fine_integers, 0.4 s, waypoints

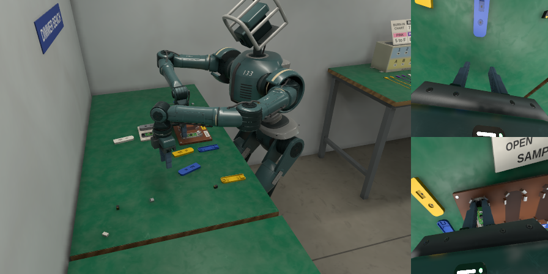R 375 -84 831, -3 1 -100, -22 -97 -1, 13. L 573 173 892, 0 0 -100, 1 100 0, 43. Base. Camera 906 1101 1560, -41 -76 -50, -87 49 -2
37526,-8373,83141,-31114,3503,412,1274,57291,17345,89232,146,31413,-21,4294,0,0,0

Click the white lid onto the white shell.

41046,-10303,86275,-31129,3474,381,5096,57294,17341,89215,245,31385,-115,4294,18,8,1
